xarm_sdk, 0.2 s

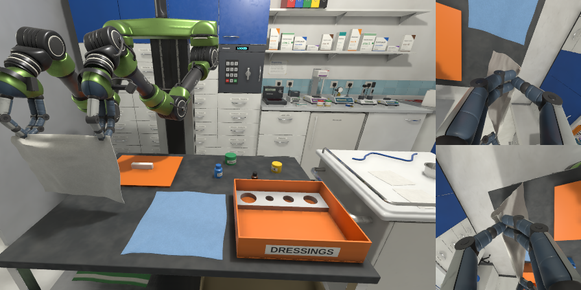R 749 -164 1149, 19 0 -98, -97 16 -18, 0, tips 0 -12 142, 12 -2 144, -12 -3 144. L 750 27 1150, 19 0 -98, 97 17 19, 0, tips 0 13 142, 12 4 144, -12 3 144. Base. Camera 1199 323 1318, -92 -2 -39, -3 100 1
right.set_servo_cartesian([749.1, -163.9, 1148.8, -169.4, 1.8, -99.1])
right.set_gripper_position(0)
right.move_thumb(0.0, -12.4, 142.4)
right.move_index(11.5, -2.1, 143.8)
right.move_middle(-11.5, -2.6, 143.9)
left.set_servo_cartesian([750.1, 27.1, 1149.5, 168.9, 1.8, 99.4])
left.set_gripper_position(0)
left.move_thumb(0.0, 12.9, 142.2)
left.move_index(11.5, 3.9, 143.6)
left.move_middle(-11.5, 2.9, 143.7)
base.move(0.0, 0.0, 0.0)

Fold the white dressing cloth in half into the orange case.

right.set_servo_cartesian([763.1, -129.9, 1191.3, -167.6, 2.1, -99.8])
right.move_thumb(0.0, 9.6, 130.6)
right.move_index(11.5, -18.6, 133.8)
right.move_middle(-11.5, -19.6, 133.5)
left.set_servo_cartesian([764.0, 63.1, 1191.8, 167.2, 2.1, 99.8])
left.move_thumb(0.0, -9.8, 130.4)
left.move_index(11.5, 20.1, 133.0)
left.move_middle(-11.5, 19.4, 132.6)
